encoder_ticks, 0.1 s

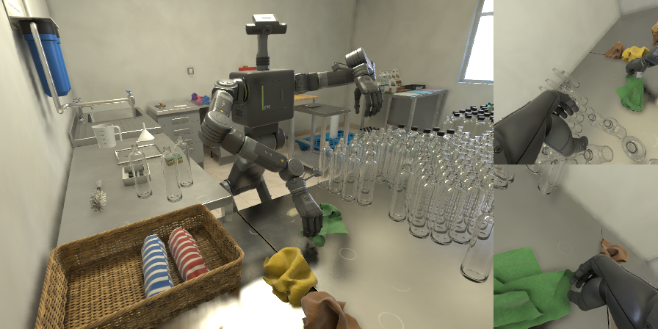R joints 74 40 -112 92 27 -54 96, 529 -215 35, 5 -1 -100, 98 -17 5, 11, tips 15 34 125, 21 59 126, 4 60 125, -12 60 122, -28 63 109. L joints 99 52 -78 119 78 -78 46, 438 149 383, 0 0 -100, -92 39 0, 51, tips 15 -14 124, 21 -80 125, 4 -80 125, -13 -81 122, -27 -83 110. Torso joints 363. Base. Camera 1037 -816 604, -77 52 -38, 57 82 -4
2895,2502,776,3094,2353,1438,3144,11,15,34,125,21,59,126,4,60,125,-12,60,122,-28,63,109,3175,2644,1163,3405,2933,1166,2571,51,15,-14,124,21,-80,125,4,-80,125,-13,-81,122,-27,-83,110,363,0,0,2048

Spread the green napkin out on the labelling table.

2898,2504,775,3086,2370,1451,3127,20,15,28,125,21,66,126,4,66,125,-12,67,122,-27,69,109,3175,2644,1163,3405,2933,1166,2571,51,15,-14,124,21,-80,125,4,-80,125,-13,-81,122,-27,-83,110,363,0,0,2048
